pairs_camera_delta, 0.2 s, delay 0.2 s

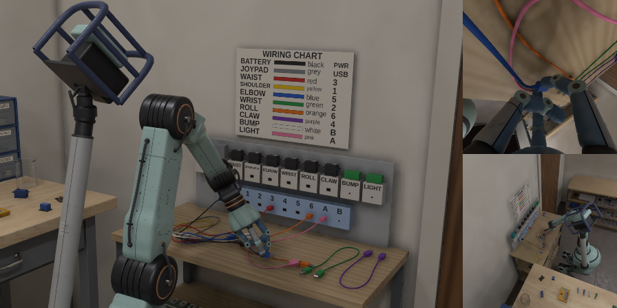R 89 283 1590, 48 88 2, 81 -44 -38, 21, tips 0 28 101, 13 2 142, -13 3 141. Base. Camera 652, 1 -98 -22

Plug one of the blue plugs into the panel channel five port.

position x=-6 y=-47 z=-8 rotation rx=+0.6 ry=-16.8 rz=-4.1 grip=-15 index index_x=-18 index_y=-2 index_z=-10 middle middle_x=+17 middle_y=-1 middle_z=-9 | base forward=+0 left=+0 turn_left=+0.0
